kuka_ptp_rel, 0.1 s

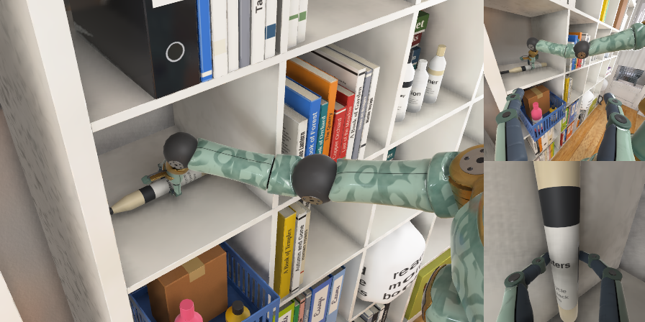R joints 64 22 -21 37 7 -75 41, 572 -369 22, 34 -40 -85, 61 -60 52, 26, tips 0 -19 96, 0 19 97. L joints 24 32 -6 104 -62 81 -148, 362 96 149, -3 -100 -7, -100 3 1, 83, tips 0 50 96, 0 -49 97. Torso joints 581. Camera 303 435 740, 11 -78 -62, -99 -13 0

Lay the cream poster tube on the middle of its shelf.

R: PTP_REL {A1 0.26, A2 -0.19, A3 -0.06, A4 -0.86, A5 -0.08, A6 0.56, A7 -0.01}
R: GRIP(11.6)
L: PTP_REL {A1 0.04, A2 -0.02, A3 -0.03, A4 -0.07, A5 -0.01, A6 0.01, A7 -0.01}
